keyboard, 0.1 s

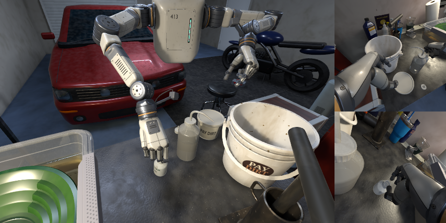R -17 411 322, 2 100 -3, 38 -3 -93, 8, tips 18 30 106, 18 63 108, 6 43 73, -10 40 64, -22 40 58. L 258 235 549, -50 85 -17, -33 0 94, 31, tips 15 -15 125, 15 -79 126, 6 -44 74, -10 -40 66, -22 -39 60. Camera 497, 1 58 82, 100 -2 0

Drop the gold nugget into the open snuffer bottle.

R> a2 r11 k1 x1 L> x1
